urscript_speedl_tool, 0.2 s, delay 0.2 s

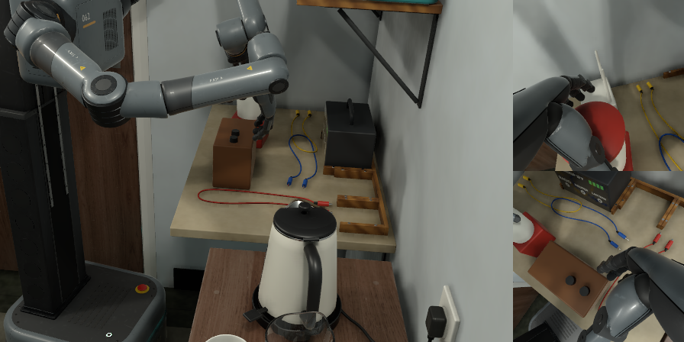R -11 577 1358, -67 64 38, 73 65 19, 96, tips 17 -13 122, 29 106 123, 6 107 124, -18 107 121. L 27 612 1670, 37 93 5, 14 0 -99, 96, tips 17 30 112, 31 -123 113, 6 -123 114, -20 -123 111. Base. Camera 798, 2 48 88, 100 -5 0

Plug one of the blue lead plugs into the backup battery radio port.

speedl(in_tool([0.000, 0.000, 0.000, 0.00, 0.00, 0.00]), a=5) # right
rq_move(0) # right
set_thumb([0.000, 0.000, 0.000]) # right
set_index([0.000, 0.000, 0.000]) # right
set_middle([0.000, 0.000, 0.000]) # right
set_ring([0.000, 0.000, 0.000]) # right
speedl(in_tool([0.002, -0.002, -0.106, 0.00, 0.00, 0.00]), a=5) # left
rq_move(0) # left
set_thumb([0.000, 0.000, 0.000]) # left
set_index([0.000, 0.000, 0.000]) # left
set_middle([0.000, 0.000, 0.000]) # left
set_ring([0.000, 0.000, 0.000]) # left
set_base([0.000, 0.000, 0.00])
